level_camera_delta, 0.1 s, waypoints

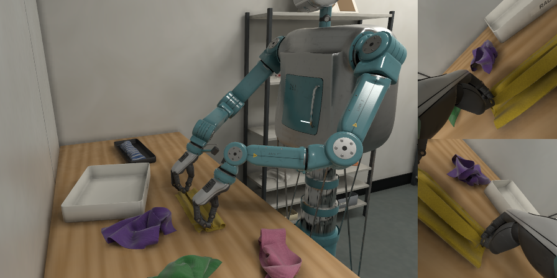R -94 506 1070, 10 99 4, -92 11 -38, 0, tips 15 44 122, 19 56 125, 4 53 123. L -10 506 844, 10 99 4, 92 -11 38, 0, tips 16 -44 123, 20 -57 125, 4 -52 123. Base. Camera 532, -1 29 96, 100 2 0

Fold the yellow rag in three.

R499501500500500501500t503519491i500484493m500495498 L500501500499500501500t502480491i499516493m501504499 B500500500
